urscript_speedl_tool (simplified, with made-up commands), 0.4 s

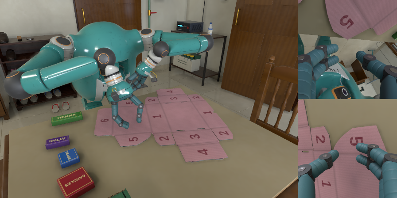R -60 394 588, 37 90 -22, -93 35 -11, 30, tips 0 -24 146, 12 23 147, -12 23 146. L -93 390 875, -62 78 0, -49 -39 -78, 30, tips 0 24 145, 12 -24 147, -12 -23 147. Base. Camera 475, 0 46 89, 100 0 0

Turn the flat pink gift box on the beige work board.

right: speedl(in_tool([0.036, -0.079, 0.039, 0.08, -0.48, 0.98]), a=5)
right: rq_move(193)
right: set_thumb([0.000, 0.000, 0.000])
right: set_index([0.000, 0.000, 0.000])
right: set_middle([0.000, 0.000, 0.000])
left: speedl(in_tool([0.041, -0.008, -0.029, -0.06, 0.11, -0.17]), a=5)
left: rq_move(193)
left: set_thumb([0.000, 0.000, 0.000])
left: set_index([0.000, 0.000, 0.000])
left: set_middle([0.000, 0.000, 0.000])
set_base([0.000, 0.000, 0.000])
